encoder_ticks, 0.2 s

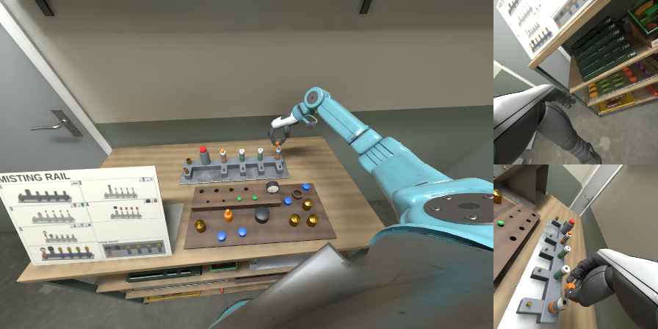R joints 47 54 -24 70 82 -74 -44, 538 -435 1003, 0 1 -100, 77 64 1, 7, tips 14 35 124, 25 57 125, 6 57 125. L joints -58 34 11 111 23 -15 13, 150 400 754, 0 0 -100, -100 0 0, 96, tips 15 12 123, 21 -106 124, 4 -106 125. Torso joints 380. Base. Head -30 46. Camera 115 -40 1438, 61 -35 -71, -50 -87 0
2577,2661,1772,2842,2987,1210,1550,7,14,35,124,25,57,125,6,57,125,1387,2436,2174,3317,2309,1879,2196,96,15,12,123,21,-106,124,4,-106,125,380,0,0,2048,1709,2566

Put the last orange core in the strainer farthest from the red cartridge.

2600,2645,1770,2765,2985,1207,1487,0,17,46,121,23,51,123,6,53,123,1387,2436,2174,3317,2309,1879,2196,96,15,12,123,21,-106,124,4,-106,125,380,0,0,2048,1709,2566
